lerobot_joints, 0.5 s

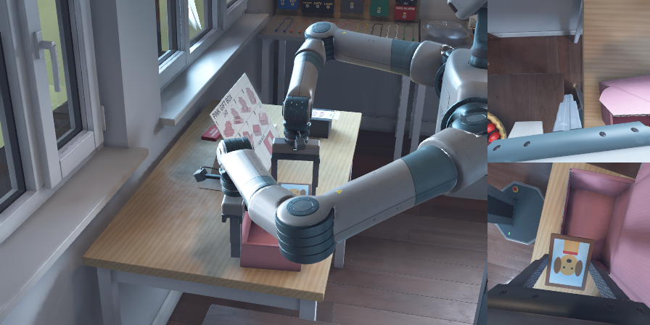R joints 93 29 -110 119 83 -73 -6, 491 -99 111, 0 0 -100, 99 11 0, 99. L joints 77 46 -82 108 80 -91 66, 580 250 132, 0 0 -100, 9 -100 0, 0. Torso joints 708. Base. Camera 285 1499 1000, 19 -88 -44, -98 -22 0
{"right_j1.pos": 93.2, "right_j2.pos": 29.1, "right_j3.pos": -109.5, "right_j4.pos": 119.5, "right_j5.pos": 83.4, "right_j6.pos": -73.1, "right_j7.pos": -5.5, "right_grip.pos": 77, "left_j1.pos": 76.6, "left_j2.pos": 46.3, "left_j3.pos": -82.3, "left_j4.pos": 107.6, "left_j5.pos": 80.4, "left_j6.pos": -90.7, "left_j7.pos": 66.0, "left_grip.pos": 0, "t1.pos": 707.8, "forward.pos": 0.0, "left.pos": 0.0, "turn_left.pos": 0.0}

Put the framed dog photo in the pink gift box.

{"right_j1.pos": 93.0, "right_j2.pos": 15.4, "right_j3.pos": -106.7, "right_j4.pos": 108.4, "right_j5.pos": 87.6, "right_j6.pos": -74.0, "right_j7.pos": -3.2, "right_grip.pos": 69, "left_j1.pos": 76.8, "left_j2.pos": 46.3, "left_j3.pos": -82.2, "left_j4.pos": 107.8, "left_j5.pos": 80.5, "left_j6.pos": -90.9, "left_j7.pos": 66.2, "left_grip.pos": 3, "t1.pos": 705.8, "forward.pos": -0.1, "left.pos": -0.1, "turn_left.pos": 0.0}
